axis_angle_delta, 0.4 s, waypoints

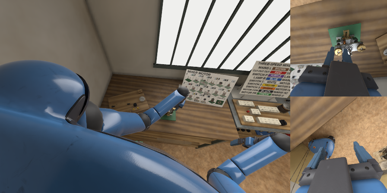R 452 -441 202, 0 0 -100, 0 -100 0, 94. L 536 19 144, 0 1 -100, -5 100 1, 29. Base. Head 30 58. Camera 90 35 921, 46 27 -85, 50 -87 0

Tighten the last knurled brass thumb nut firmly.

right position: 0.0 0.0 0.0
left position: 0.0 0.0 0.1; rotation: 0.00 0.00 1.00 48.9
base: 0.0 0.0 0.0
